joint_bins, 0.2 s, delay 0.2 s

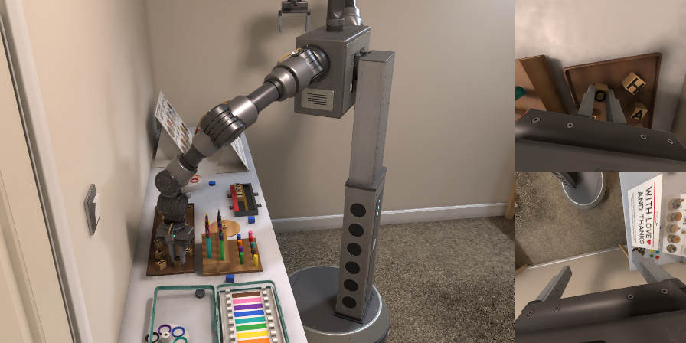R joints 168 45 -130 125 -84 52 -150, 342 -352 1389, 0 0 -100, 84 54 0, 110. L joints 50 71 -101 66 -40 7 9, 330 673 804, 0 0 -100, 98 18 0, 20. Torso joints 876. Base. Camera -449 1698 1706, 39 -82 -42, -90 -43 -1

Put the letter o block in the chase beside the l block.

128 128 128 127 128 128 127 255 140 134 133 149 114 115 128 0 128 128 128 128
